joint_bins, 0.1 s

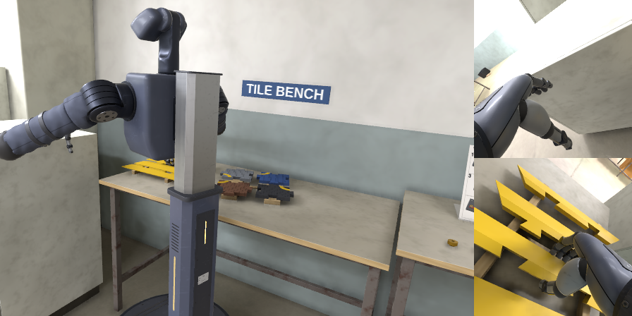R joints 51 43 -47 54 85 -96 -101, 529 -392 35, -6 -19 -98, -26 95 -17, 50, tips 16 14 124, 21 79 125, 4 79 125, -13 79 121, -28 75 109. L joints 51 41 -56 119 20 -102 83, 552 201 192, 18 0 -98, -86 -48 -15, 96, tips 15 12 123, 21 -106 124, 4 -106 125, -13 -107 122, -28 -104 102. Torso joints 689. Base. Camera -912 661 530, 66 -71 -24, -72 -69 6

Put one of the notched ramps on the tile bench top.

129 129 128 130 128 127 129 95 128 128 128 128 128 128 128 128 128 128 128 128 128 128 128 128 128 128 128 128 128 128 255 128 128 128 128 128 128 128 128 128 128 128 128 128 128 128 128 128 128 128
